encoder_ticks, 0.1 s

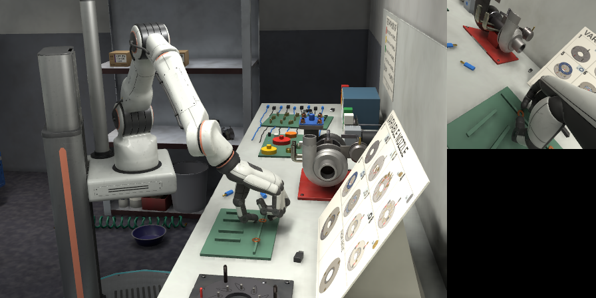R joints 75 34 91 34 61 -119, 367 -555 831, 6 0 -100, 100 -6 6, 10, tips 24 44 154, 25 89 157, 9 62 105, -14 57 94, -31 56 85. Torso joints 427. Base. Camera 28 -1835 1450, 17 94 -30, 98 -19 -3
2896,2434,3087,2439,2746,696,10,24,44,154,25,89,157,9,62,105,-14,57,94,-31,56,85,427,0,0,2048

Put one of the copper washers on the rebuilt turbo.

2896,2433,3087,2439,2746,695,8,24,47,154,25,87,157,9,61,105,-14,57,93,-30,56,85,427,0,0,2048
